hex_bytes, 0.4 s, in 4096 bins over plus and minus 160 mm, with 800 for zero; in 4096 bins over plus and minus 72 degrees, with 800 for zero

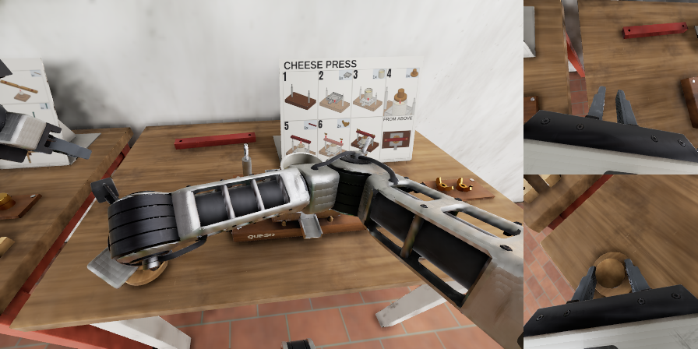R -232 348 168, -53 81 26, 44 0 90, 49. L -378 234 323, 13 82 56, 97 0 -23, 20. Base. Head -6 43. Camera 390, 0 68 74, 100 0 0

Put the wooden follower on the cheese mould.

83C7FE7B2800800800B3D800800800800800800D18800800800800800
